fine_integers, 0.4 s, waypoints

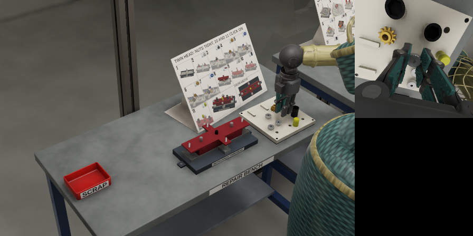R 555 -395 69, 0 -1 -100, -100 10 0, 20. Base. Camera -317 967 1211, 58 -54 -60, -68 -73 0
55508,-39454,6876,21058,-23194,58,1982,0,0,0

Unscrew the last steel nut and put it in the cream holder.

55443,-39615,3941,20905,-23392,59,0,-1,0,-3
